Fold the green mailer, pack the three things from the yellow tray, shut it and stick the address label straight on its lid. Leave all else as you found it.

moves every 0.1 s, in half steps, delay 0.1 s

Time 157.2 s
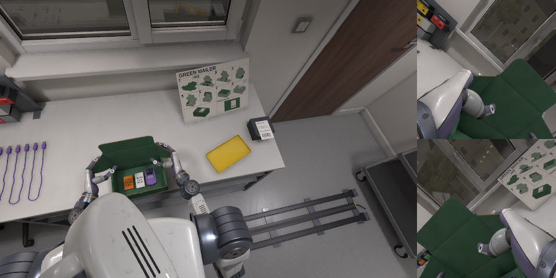C563 R467719335404508527526485595052t515520624i521593625m505580626r488578622l472588609e545716228 L421719323568508573572516432045t515481624i521419626m504421626r487423622l473422609e415713191

R480504490500496500500i500498500m499491498r500495499l500491500 L524502502i501509499
R484506489500494500500i500498500m500489498r500493499 L521504499499508498500i501512499m500508499r501505500e488500502
R492506490498488501500i500498500m501487498r501492499 L513504494499512498500i501513499m501509499r501506499e472496497
R516506486498482501500m501486498r501491499 L495504479500518500500i500515499m501510499r501507499e450488489
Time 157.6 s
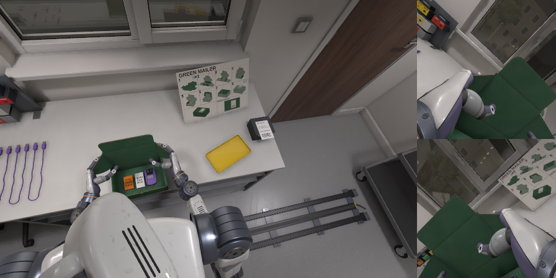C563 R466719335404508528526484595052t515520624i521591625m503582626r487580622l472578610e544716226 L422719322568508573572515432047t515481624i521417625m504420626r487421622l473423609e413712190

R539502491497476499500i500498500m501485497r501490499 L472500474498524501500i500515499m500510498
R556492515496470493500m500487497r501492499e619484572 L445490487493530504500i499513499m500508498r500505499
R560480541493466485500m500493498r500499500e647472617 L426480506488534508500m500501499r500499500e302442531
R557478557493464479500i500499500m500504501r500504500 L422478520486536513500i500496501m500496501r500497501e291420551
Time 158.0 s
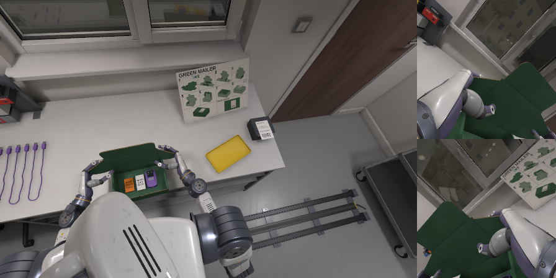C563 R475718335401511512510485598043t515520624i521588625m504567623r488570621l472578610e564713239 L415718318579511561559515421034t515481624i521433624m504431624r488428621l473423609e388706190

R550482555497464478500i500496500m500507502 L430482524487534517500i500493501e320410561
R542486549499466479500t500499500i500493500m500507502 L439484520490534520500i500493501m500497501e359412564
R533488542503468478500i500491500 L449486519492532522500e390418567
R521490544507470477500i500491500 L458490527493532523500e417432572
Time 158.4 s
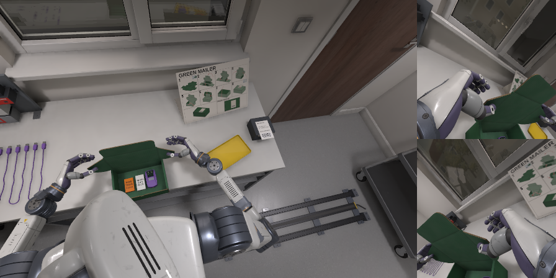C563 R483716343403524490486487598044t515520624i521584625m504573625r488574621l472578610e578707256 L404716321588524542540513409039t515481624i521427625m504427625r488425622l473423609e362693200

R510494547509470476500i500493500 L466494537496530525500
R498498551511472477500t500501500 L475498544498528526500
R494498546512476479500 L482498542500524525500
R494498527508486487500 L492498526501514516500
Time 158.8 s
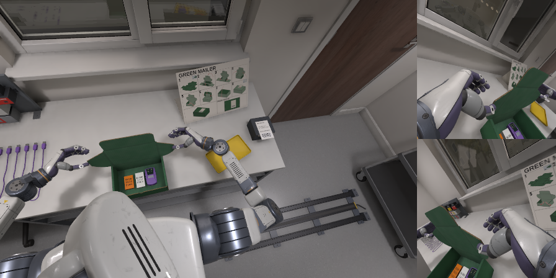C563 R486715353414542471462485591041t515518625i521575625m504574626r488575621l472578610e580701278 L396715328589542520515515402040t515481624i521426626m504426625r488425622l473423609e348681218

R497498509504494494500
hold
Rt499502500 L501500497500500500500
hold
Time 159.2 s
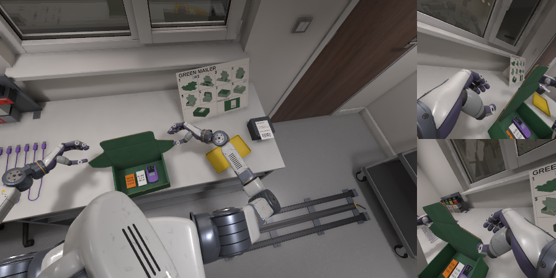C563 R485715355417546468457484589041t515519625i521575625m504574626r488575621l472578610e580701280 L396715330587546516510516402040t515481624i521426626m504426625r488425622l473423609e347680220

hold
hold
R522502501496502506500i500498500m500497499r500498501l500499500 L489502485500492494500t500497500i500503500m500502500r500503500l500502500
R542504505492506513500t500501500i500496500m500495500r500496501l500496500 L479504469501486485500t500495500i500505500m500504500r500505500l500505500
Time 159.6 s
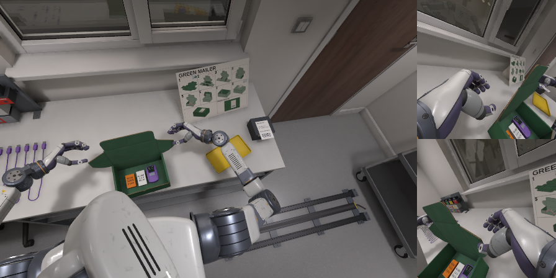C563 R485715355417546468457484589040t515520625i521575625m504574626r488574621l472577610e580701280 L395715330588546516510516402040t515481624i521426626m504426625r488425622l473423609e347680218

R543508502489508518500i500496500r500496500 L485508461503480478500i500502500m500501500
R530508494489510523500t501505499i500499500m500499500l501496500 L498508463504478473500t501484497i500508498m500504499
R518510490487510523500t501515497i500495499m500498499 L505510465504476473500t500496499i500504499m500502499
R511512488485510524500t500504500i500498500 L507510464504476473500t501488497i500508498m500505499
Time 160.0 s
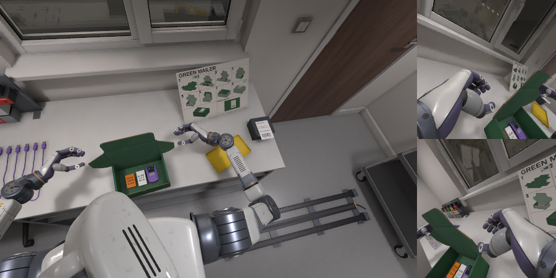C563 R492715356411534470463486592034t515522624i521571625m504570625r488570621l472573610e579703274 L393716324590534528524515404028t516473624i521431625m504429625r488430622l473428609e352684209

R502510487487510523500t501509498i500494499m500496499 L509508465504476473500t499507502i500497501m500500501
R492510484489510523500t500494502i500501501m500501501 L515508470502478474500
R480510484489508518500t500495501 L526510483501480478500
R467510484492506513500 L539510497501486485500
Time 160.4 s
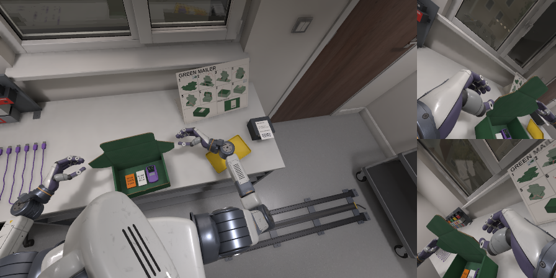C563 R493717353405516474472489596021t516531623i521566625m504567625r488570621l473572610e575708266 L395717318589516543542511410026t515473624i521432625m504431625r488430622l473428609e363692197

R457508485494502508500i500501500 L549508513501492491500
R453506486 L550506523
R468504494500500500500 L534504518
R487502498 L513502508
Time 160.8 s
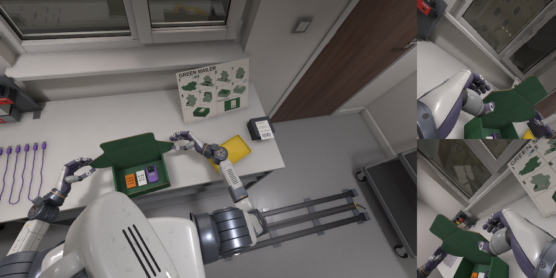C563 R485718350403509476475492597030t515525624i521569625m504569626r488570621l473572610e570712263 L404718319586509550549508413029t515475625i521431625m504431625r488430622l473428609e371698196

R497500499
hold
hold
Rt500505500i500495500m500494500r500496500l500496500 Lt500494500i500505500m500505500r500506500l500505500
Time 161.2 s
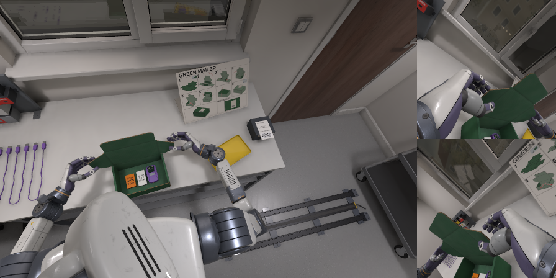C563 R483718349403509476475491597030t515525624i521569625m504569626r488570621l473572610e569712263 L405718320586510549549508413029t515475625i521431625m504431625r488430622l473428609e371699197

hold
Rt500505500i500495500m500494500r500496500l500496500 Lt500494500i500505500m500506500r500506500l500505500
Rt500504500i500494500m500494500r500496500l500495500 Lt500495500i500505500m500506500r500506500l500505500
Rt500504500i500495500m500494500r500496500l500495500 Lt500495500i500505500m500506500r500506500l500505500
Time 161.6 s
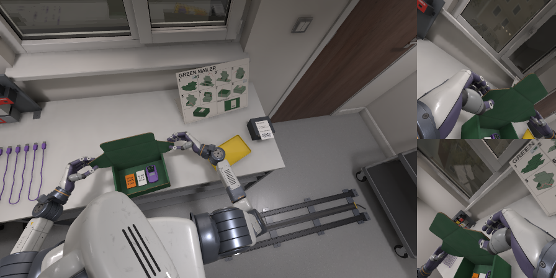C563 R483718349403509476475491597018t515530624i521564626m504563626r488566621l473568610e569712263 L405718320586510549549508413017t515469625i521437625m504437626r488437622l473434609e371699197

Rt500504500i500494500m500494500r500496500l500494500 Lt500495500i500505500m500506500r500506500l500505500
Rt500499500i500494500m500494500r500496500l500494500 Lt500495500i500505500m500506500r500506500l500505500
Ri500494500m500494500r500496500l500494500 Lt500495500i500505500m500506500r500506500l500505500
Ri500494500m500494500r500495500l500494500 Lt500495500i500505500m500506500r500505499l500505500
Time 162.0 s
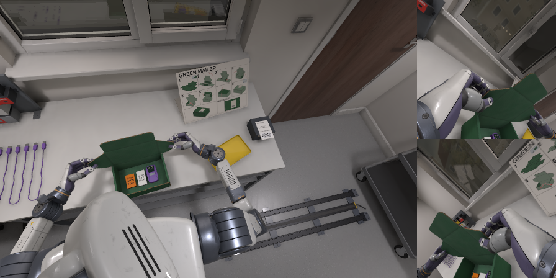C563 R483718349403509476475491597009t515532625i521556626m504555626r488561621l472560610e569712263 L405718320586510549549508413004t515463625i521443626m504445626r488445622l473440609e371699197

Rt500506499i500497499m500499499r500491500l500494499 Lt500495500i500506500l500505500
Rt501518495i499492496m500497497 Lt501493497i500504498m500502498r500504500l500507500
Rt500505500i500498500m500499500l500498500 Lt502479491i499509495m500505496
Rt500506498i500494498m500497499r500494500l500495500 Lt504468483i499515492m500508495
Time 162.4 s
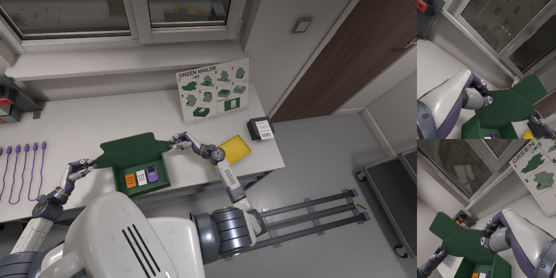C563 R483718349403509476475491597000t515537624i521552625m504551624r488552622l472553609e569712263 L405718320586510549549508413000t515461625i521446626m504448626r488450622l472448609e371699197

Rt502518493i499486494m500494498 Lt504467482i499517492m500509495r501506497
Rt504531484i498481490m501491495 Lt504468483m501510495
L500500500i495517492
Rt504531485i498481491m501491496r501495497 Lt501467482m501507496
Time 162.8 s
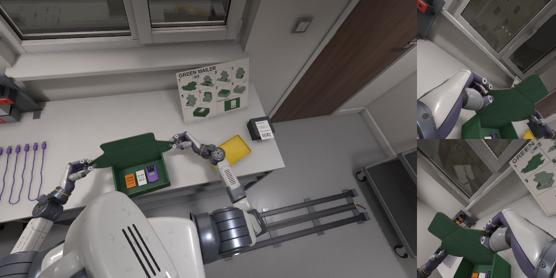C563 R483718349403509476475491597000t516538623i521550625m505549624r487548622l472549609e569712263 L405718321586510549549508413000t518460624i527447625m504449625r488451622l472450609e371699197

Rt503530485r501494497
Ri498480490
Rr501496498 Lt501468483i494518491m501508496
hold
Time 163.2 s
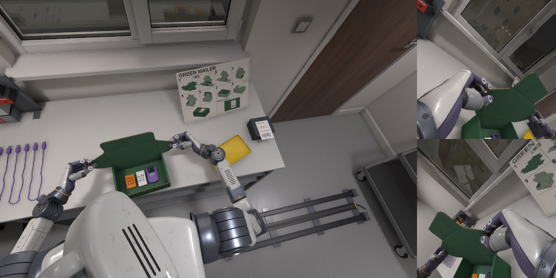C563 R483718349403509476475491597000t516537623i521550625m506548625r488546621l472549609e569712263 L405718321586510549549509413000t517459624i524446625m504448625r488451622l472450609e371699197

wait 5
Lt500468483i496519491r501506497
hold
R501500502500504500500 L498500507
R502500506502512499500 L497500522502502499500e501512521
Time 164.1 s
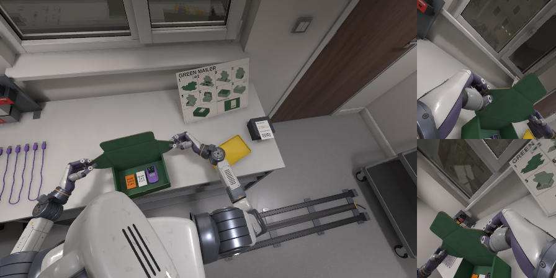C563 R483718349403509476476491597000t516537623i520550625m506548625r488546621l472549609e569712263 L405718321586510549549509413000t516459624i521446625m505448625r488451622l472450609e371699197

R503500508503516501500m499491495r500498499 L494500534
R503500508503518501500 L496500537503504501500
R503500508503518501500e495504479 L496500537
R503500508502520499500m503493496 L496500537503504501500
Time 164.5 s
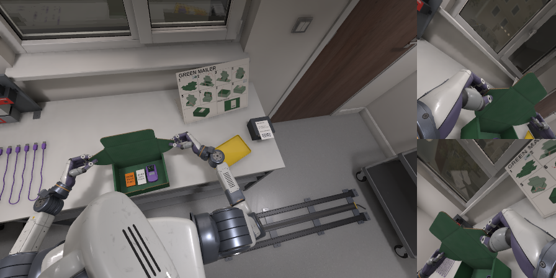C563 R484718351401509486485490598000t516537623i520550625m502547624r488545621l472549609e567713259 L404718326587509548547510412000t516459624i521446625m505448625r488451621l472450609e371701202

R503500508502520499500 L496500537
R501500508503520501500 L496500537503502501500
R500500506503514501500t502530485i498479490m500491495 L495500529
hold
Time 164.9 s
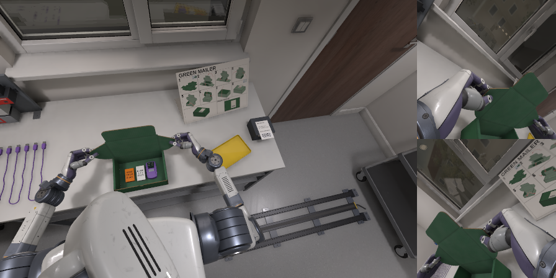C563 R484718353400509500499488599000t516538623i520550625m506548625r487545621l472549609e566714255 L404718333588509547545512412000t516459624i521446625m505448625r488452621l472450609e369703210

L499500504500500500500t500469484
hold
hold
R499500498500502500500
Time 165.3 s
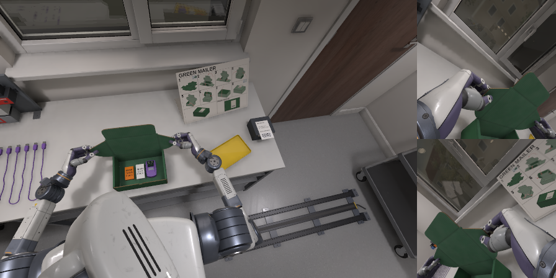C563 R484718354400509503502488599000t517538623i522550626m506548625r487545621l472549609e565715254 L403718335588509546545513412000t516459624i521446625m505448625r488452621l472450609e369703212

R499500496497510499500 L501500497496492499500
R499500492492518496500 L501500496491482499500
R499498490491524497500 L502498493489478499500
R498498488492526496500m499490493 L503498491491476499500r501507496
